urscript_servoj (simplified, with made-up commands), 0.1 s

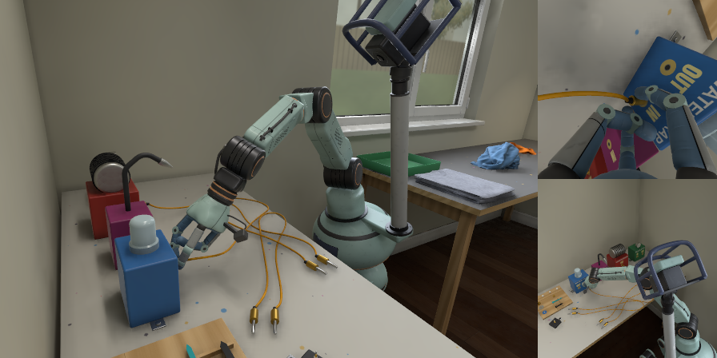R joints -27 27 71 -31 44 46, 664 248 852, 54 -3 -84, 84 -5 54, 31, tips 0 28 102, 19 10 146, -18 10 147. Torso joints 49. Base. Camera 833 855 1243, -50 -81 -32, -86 51 4
servoj([-0.4796, 0.4780, 1.2405, -0.5436, 0.7634, 0.8068])
rq_move(199)
set_thumb([0.000, 0.028, 0.102])
set_index([0.019, 0.010, 0.146])
set_middle([-0.018, 0.010, 0.147])
set_torso([0.049])
set_base([0.000, 0.000, 0.0000])

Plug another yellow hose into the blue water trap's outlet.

servoj([-0.4919, 0.4115, 1.2944, -0.5215, 0.7632, 0.7571])
rq_move(200)
set_index([0.018, 0.010, 0.146])
set_middle([-0.018, 0.010, 0.146])
set_base([0.000, 0.000, -0.0002])
